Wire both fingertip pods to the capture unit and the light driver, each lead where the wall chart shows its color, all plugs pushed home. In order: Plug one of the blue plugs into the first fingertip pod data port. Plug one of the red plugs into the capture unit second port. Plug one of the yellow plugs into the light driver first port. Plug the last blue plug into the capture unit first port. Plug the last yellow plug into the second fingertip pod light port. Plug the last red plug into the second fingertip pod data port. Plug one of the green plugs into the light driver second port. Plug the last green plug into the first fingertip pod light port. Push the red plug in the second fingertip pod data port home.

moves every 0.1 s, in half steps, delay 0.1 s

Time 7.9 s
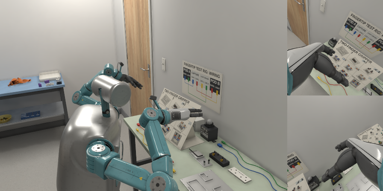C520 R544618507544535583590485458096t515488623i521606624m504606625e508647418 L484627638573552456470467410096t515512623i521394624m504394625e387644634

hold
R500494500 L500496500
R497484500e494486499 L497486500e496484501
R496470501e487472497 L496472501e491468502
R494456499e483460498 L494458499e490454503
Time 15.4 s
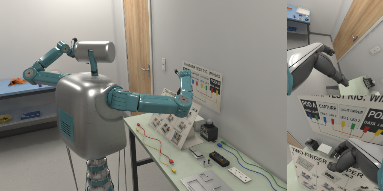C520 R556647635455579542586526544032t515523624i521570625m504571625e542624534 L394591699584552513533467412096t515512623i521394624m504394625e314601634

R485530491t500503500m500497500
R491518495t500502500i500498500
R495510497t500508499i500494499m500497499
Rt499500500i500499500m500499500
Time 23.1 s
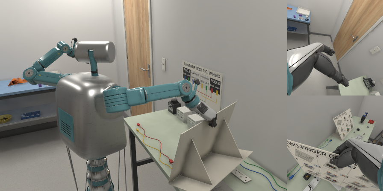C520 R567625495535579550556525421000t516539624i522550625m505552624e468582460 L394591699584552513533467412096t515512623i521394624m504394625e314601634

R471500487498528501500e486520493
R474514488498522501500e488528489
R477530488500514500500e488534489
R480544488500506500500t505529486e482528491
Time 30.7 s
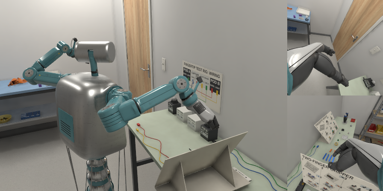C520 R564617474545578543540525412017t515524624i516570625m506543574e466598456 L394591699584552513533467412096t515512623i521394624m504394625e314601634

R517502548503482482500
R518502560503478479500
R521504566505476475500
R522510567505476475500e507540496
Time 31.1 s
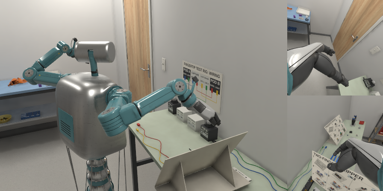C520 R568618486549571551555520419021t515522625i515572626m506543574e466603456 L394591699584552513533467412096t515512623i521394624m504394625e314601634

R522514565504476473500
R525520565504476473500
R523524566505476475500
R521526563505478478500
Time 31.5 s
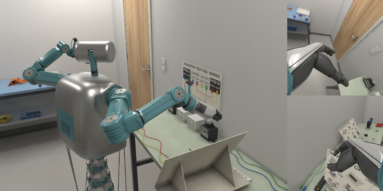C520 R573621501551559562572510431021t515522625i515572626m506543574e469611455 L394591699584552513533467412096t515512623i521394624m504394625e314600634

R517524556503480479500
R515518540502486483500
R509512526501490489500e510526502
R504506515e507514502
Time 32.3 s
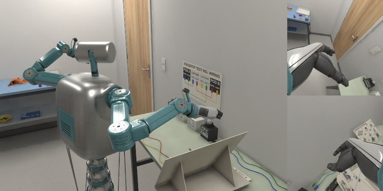C520 R577625513550549571582500443021t515522625i515572626m506543574e472617456 L394591699584552513533467412096t515512623i521394624m504394625e314601634

hold
R502500499
hold
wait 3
R500500503503500500500
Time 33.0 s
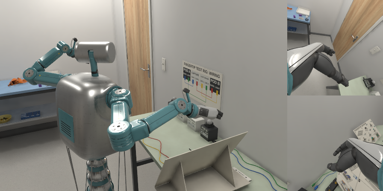C520 R577625513550549571582500443021t515522625i515572626m506543574e472617456 L394591699584552513533467412096t515512623i521394624m504394625e314601634

R500498510507498502500
R501494517512496505500e511490501
R503492526516494507500e516482500
R504490533520494509500e517480499
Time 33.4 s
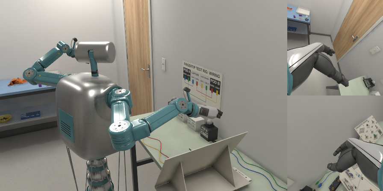C520 R578624517546545576583507445021t515522625i515572626m506543574e474615456 L394591699585552513533467412096t515512623i521394624m504394625e314601634

R503488539526492512500e521478501
R503486547530492514500e525476502
R503484554535492518500e528476503
R504480559541492521500e532472505
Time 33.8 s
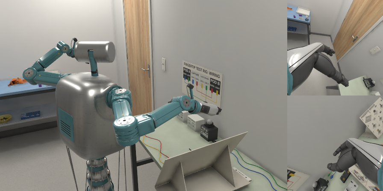C520 R578621527538531587584528454021t515522625i515572626m506543574e479610456 L394591699584552513533467412096t515512623i521394624m504394625e314601634

R506478560547492526500e538470508
R505476566551492531500e543474511
R508476569554494534500e544472513
R512476571557496538500e551476518
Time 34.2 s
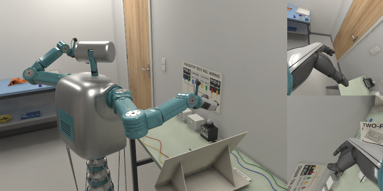C520 R579614541529503596577559475021t515522625i515572626m506543574e488604458 L394591699584552513533467412096t515512623i521394624m504394625e314601634

R516476570562498544500e553480521
R519478567566500552500e556484524
R525484565567504556500e556486527
R532490561568508561500e559494531
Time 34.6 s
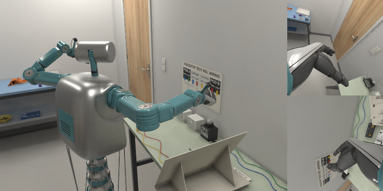C520 R584608556535469588549587512021t515522625i515572626m506543574e500600464 L394591699584552513533467412096t515512623i521394624m504394625e314601634

R540500558569510565500e563506536
R550510552569514565500e563514539
R558526548565518566500
R567542543561522564500
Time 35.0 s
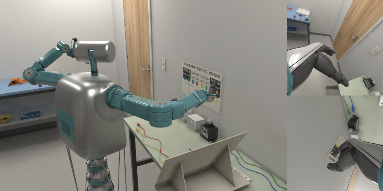C520 R595610567563453562509584554021t515522625i515572626m506543574e514603472 L394591699584552513533467412096t515512623i521394624m504394625e314600634

R573558541555526558500
R579574539548528551500
R577588537538530546500e550584567
R567590538533530543500e541590572
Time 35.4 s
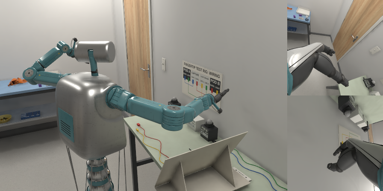C520 R613625574589465531495558581021t515522625i515572626m506543574e527617485 L394591699584552513533467412096t515512623i521394624m504394625e314600634

R553586539534530544500e529592572
R540564545541528547500e520590577
R528544544553528552500e508590579
R519524539566528555500e500582578
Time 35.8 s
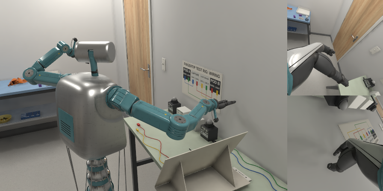C520 R623641582600495504498527596020t515522625i515571625m506543574e531636501 L394591699584552513533467412096t515512623i521394624m504394625e314601634

R513512531577530559500e492574579
R513514523581532560500i499507501e488568580
R511524517581530563500i499512502e481562578
R509536508576530564500i498516503e479554575
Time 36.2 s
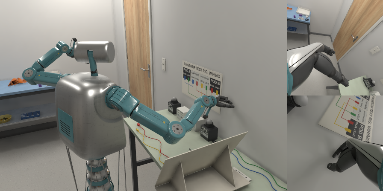C520 R623646586590542493520472594015t515522625i516560622m506543574e529651517 L393591699585552513533467412096t515512623i521394624m504394625e314601634

R504550499575530565500i498519504e475548570
R501562492570530566500i498521504e473542561
R499568483565528566500i498521503e475534552
R495568475559528565500i499519502e478526539
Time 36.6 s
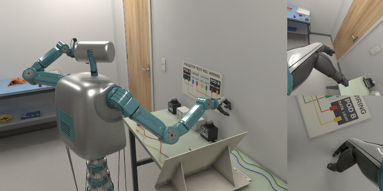C520 R620659585559580511558448563020t515522625i515570626m506543574e523661529 L393591699585552513533467412096t515512623i521394624m504394625e314601634

R493566467555528564500i499516501e480518529
R491556461551528559500i499510500e484514518
R486546457547528554500i500503500e488512510
R483540457542524551500i500491499e490510503
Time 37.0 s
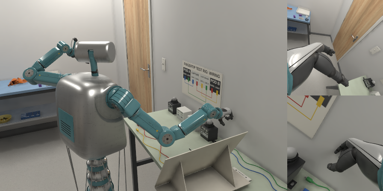C520 R616673579525589538588463529028t515521625i514585626m506543574e519665533 L394591699584552513533467412096t515512623i521394624m504394625e314601634

R484534459537522545500i501488499
R487526462533520540500i501489499
R486520467530516533500
R487516472526512528500
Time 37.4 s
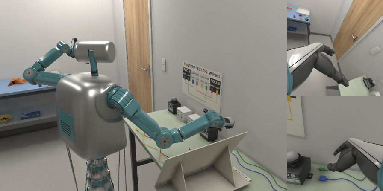C520 R612679571506581559599487509022t515521625i515573625m506543574e517666533 L394591699584552513533467412096t515512623i521394624m504394625e314601634

R489512478519510523500
R493508482514508517500
R495506488509506511500
hold
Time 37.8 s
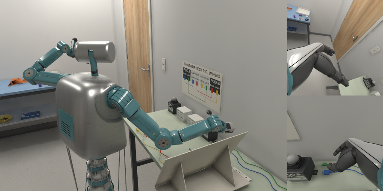C520 R610681568499574568600499502021t515521625i515572625m506543574e517667532 L394591699585552513533467412096t515512623i521394624m504394625e314601634

R500500500501500502500
hold
hold
R500516500
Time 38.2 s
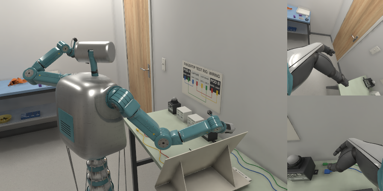C520 R610681568499573568600500502021t515521625i515572625m506543574e517667532 L394591699584552513533467412096t515512623i521394624m504394625e314601634

R500532500
R500552500500502500500
R500564500
R499560498
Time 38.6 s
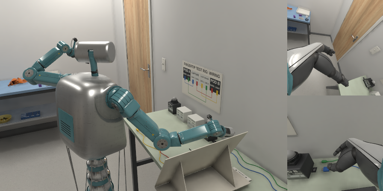C520 R610691568499573568600500501021t515521625i515572625m506543574e515668532 L394591699584552513533467412096t515512623i521394624m504394625e314601634

R499544498
R500526500
R500512500
hold
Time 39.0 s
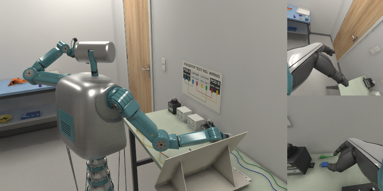C520 R609697568499573568600500501021t515521625i515572625m506543574e514669532 L394591699584552513533467412096t515512623i521394624m504394625e314601634

hold
hold
R501508507
R500518516t500502500i500497500
R499530527t500503499
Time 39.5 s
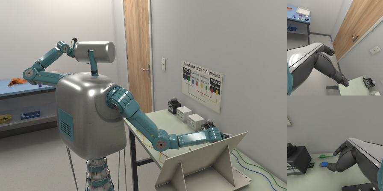C520 R609699568499573568600500501021t515521625i515572625m506543574e514669533 L394591699584552513533467412096t515512623i521394624m504394625e314601634

R498540533t501512497i501488497m500500498
R500540531t500502500i500498500m500500501
R500534526t500508498i500491498m500500499
R498526520t499496501i499504501m500500501
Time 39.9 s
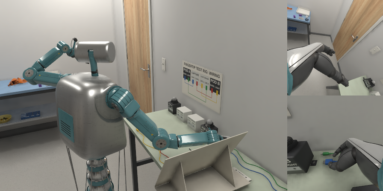C520 R609706575499573568600500501011t516528623i516565625m506543573e514669536 L394591699584552513533467412096t515512623i521394624m504394625e314601634

R499518514t500503500i500497500
R501512507t499495501i499505501
R500506503500498500500
R498506501t499496501
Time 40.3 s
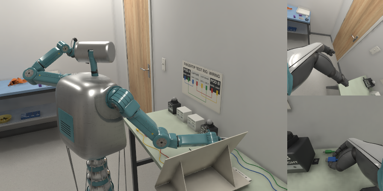C520 R609709577500573568600500501011t516528624i516565625m506543574e514668537 L394591699585552513533467412096t515512623i521394624m504394625e314601634

Rt499496501i500504501
Rt498496501
Rt499503501i500498501
Ri499496500
Rt499505500i500495500
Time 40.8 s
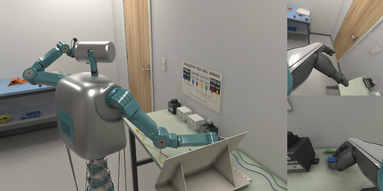C520 R609709577499573568600500502012t517527625i516566626m506543574e515668537 L394591699585552513533467412096t515512623i521394624m504394625e314601634

Rt499507498i500493498
Rt500518494i502482494m500500498
Rt500519494i503481494m500500497
Rt500516495i502484495m500500497
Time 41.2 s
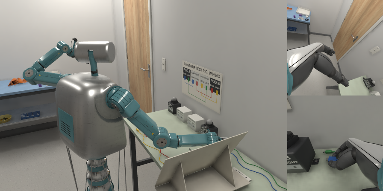C520 R610709578499573568600499502005t517532624i516561625m506543572e515668537 L394591699585552513533467412096t515512623i521394624m504394625e314601634

Rt500517494i503483494m500500497
Rt500516495i502484495m500500497
Rt500514495i502486495m500500497
Rt500513496i502487496m500500497
R497500500t501520493i504481492m500500497
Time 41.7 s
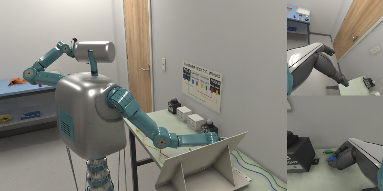C520 R609709578499573568600499502005t517532624i515561625m507544568e515668537 L394591699585552513533467412096t515512623i521394624m504394625e314601634

R496490498t502529488i505472487m500500497
R497468500t502527489i504474488m500500497
R496442498503502500500t501520493i501482493m500500497
R495422497507504499500t501513496i500488496
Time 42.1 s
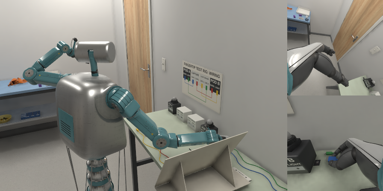C520 R609703577499573569600500501005t516532624i517561625m507544564e513669537 L394591699584552513533467412096t515512623i521394624m504394625e314601634

R493410498510506500500m500501498e492504509
R493402501513506500500t502517494i503484494e494502515
R491396502517506499500t502520493i504481493
R493394501517508499500t502523491i504478491
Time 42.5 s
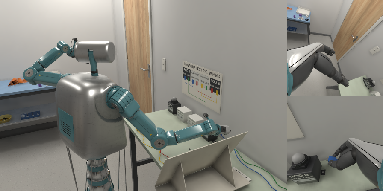C520 R607682577504566575600499496005t517532624i516561625m507545562e512670539 L394591699584552513533467412096t515512623i521394624m504394625e314601634

R493394501517508499500t502526490i504475489
R493396501518506500500t502524491i503476490
R491396502518506500500t501517494i502484494m500501499
R493396501517508499500t500513496i502487496m500501500
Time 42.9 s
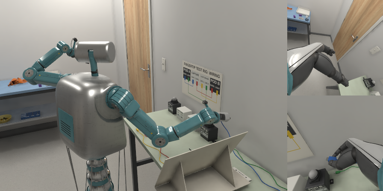C520 R606658578509555583599499490005t517532624i515561625m507545562e514668542 L394591699584552513533467412096t515512623i521394624m504394625e314601634

R493396498517506499500
R496396493517504499500
R501396489519500498500
R503396485519496498500e540456511
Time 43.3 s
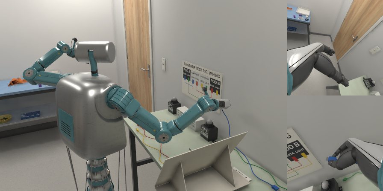C520 R605635577512544589599500487006t517532624i515561625m507546562e520662544 L394591699584552513533467412096t515512623i521394624m504394625e314601634

R503396482518496500500
R505398481518496500500
R505398478517494499500
R503396479517494499500
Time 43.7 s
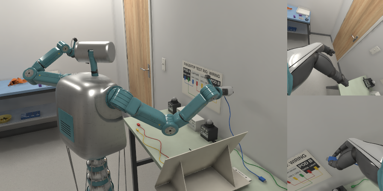C520 R606612573509531595600501490006t517532624i515561625m507546562e529651545 L394591699585552513533467412096t515512623i521394624m504394625e314601634

R505396481519496498500
R505398481519496498500t501517495i503483494
R505398481517494499500t501515495i503485495
R505396481517494499500t501517494i503483494
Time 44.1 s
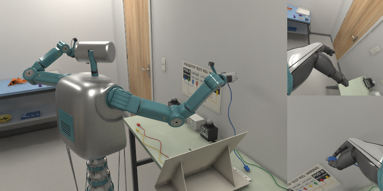C520 R607589569505518598600501494006t517532624i516561625m507546562e537636543 L394591699585552513533467412096t515512623i521394624m504394625e314601634

R505398481519496498500t501520493i503480492
R503400479519496498500t501523491i503477490
R499402477517496499500t502525490i505475489
R486416470514496499500t502528488i505472487
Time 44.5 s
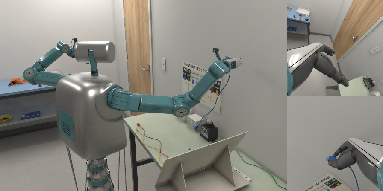C520 R607567564502505600600500498005t517533624i515561625m507546562e542621541 L394591699585552513533467412096t515512623i521394624m504394625e314601634

R467440460510494500500t502530487i506471486
R448462450507494499500e504478489
R432480439504494499500t501523491i503477490e502498475
R421492436500492500500t501517494i503482494e503516443
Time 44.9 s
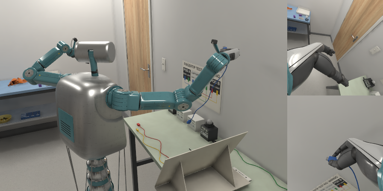C520 R596557554498499600600500502005t517533624i516561625m507546562e542616537 L394591699584552513533467412096t515512623i521394624m504394625e314600634

R416496432500490500500t501521492i504479492e500524425
R420496434500490500500t501524491i504476490e495522416
R424496439499490498500t502526489i505473488e490518412
R434496448497492500500t503529487i504470485e486514421
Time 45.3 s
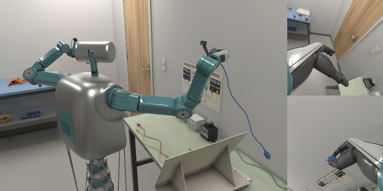C520 R579556540492500600600499508005t516533624i517561625m507546562e541621520 L394591699585552513533467412096t515512623i521394624m504394625e314601634

R452498464498494501500e486510439
R472500479i506471486e489506462
Rt502526489i505474488e496502485
Rt500519493i503481492
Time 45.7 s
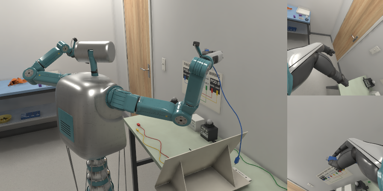C520 R572556535489500599599500511005t517533624i515561625m507546562e539622512 L394591699585552513533467412096t515512623i521394624m504394625e314600634

R500500503500498500500t499512496i502487495
hold
R500500500t500513496
Ri502487496
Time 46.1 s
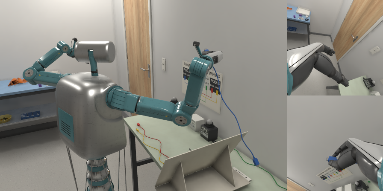C520 R572556535488500599599500512006t517532624i515561625m507546562e539622512 L394591699584552513533467412096t515512623i521394624m504394625e314600634

hold
hold
hold
hold
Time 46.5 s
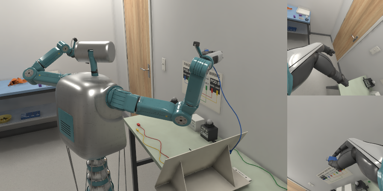C520 R572556535488500599599500512006t517532624i515561625m507546562e539622512 L394591699584552513533467412096t515512623i521394624m504394625e314600634

B501505500
B504514500
B507523500
B509531500
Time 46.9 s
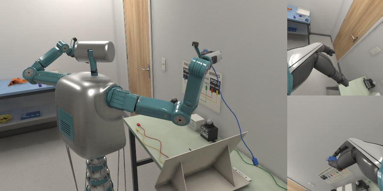C520 R569556540488500599599500512006t517532624i515561625m507546562e537622517 L391591704584552513534467412096t515512623i521394624m504394625e311600639

B510538500
B512544500
B514550500
B515556500
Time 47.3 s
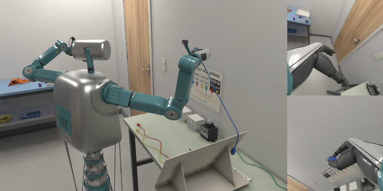C520 R561556558488500599599500512006t517532624i515561625m507546562e528622535 L383591722584552513534467412096t515512623i521394624m504394625e302600657

B516560500
B517562500
B518564500
B518565500
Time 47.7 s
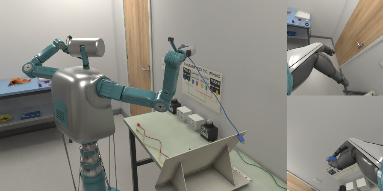C520 R548556584488500599599500512006t516532624i515561625m507546562e515622561 L370591748584552513533467412096t515512623i521394624m504394625e290600683

B518564500
B518563500
Rt501515495i503484494 B517561500
Rt501519494i503481493 B516557500
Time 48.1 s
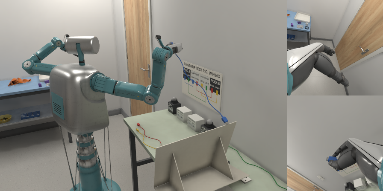C520 R535556611489500599599500511006t516532624i515561625m507546562e503622588 L357591775584552513533467412096t515512623i521394624m504394625e277600710

Rt502522492i504478491 B514552500
Rt501518494i503482494 B513546500
Rt501513496i502487496 B511540500
B509533500
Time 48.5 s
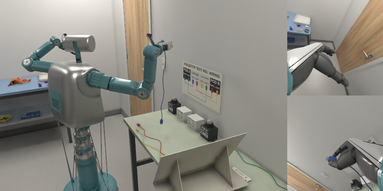C520 R525556631489500599599500511006t517533624i515561625m507546562e493622608 L347592795585552513533467412096t515512623i521394624m504394625e267600730

B507526500
B505518500
B502509500
hold
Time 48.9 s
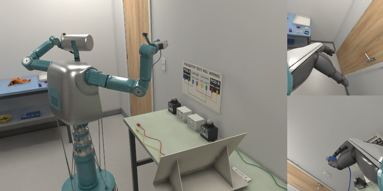C520 R521556639489500599599500511006t517533624i515561625m507546562e489622616 L343592803585552512533467412096t515512623i521394624m504394625e263600738

hold
hold
hold
hold
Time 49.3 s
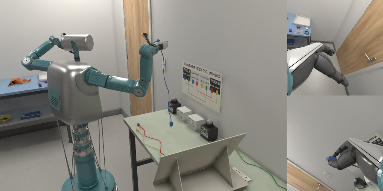C520 R521556638489500599599500511006t517533624i515561625m507546562e489622615 L343591802584552513533467412096t515512623i521394624m504394625e263600737

hold
hold
hold
hold
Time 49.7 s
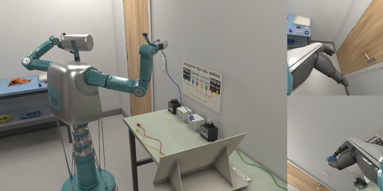C520 R521556638489500599599500511006t517533624i515561625m507546562e489622615 L343591802584552513533467412096t515512623i521394624m504394625e263600737

hold
hold
R498510501
R498524504497500500500e494522492
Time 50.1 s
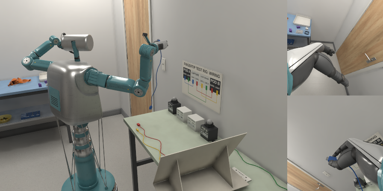C520 R521557638489500599599500511006t517533624i515561625m507546562e489623616 L343591802584552513533467412096t515512623i521394624m504394625e263600737

R496542508492500499500e485540479
R496558511490500498500e478552474
R492568519489500499500e472562479
R490574532487500500500e468566480
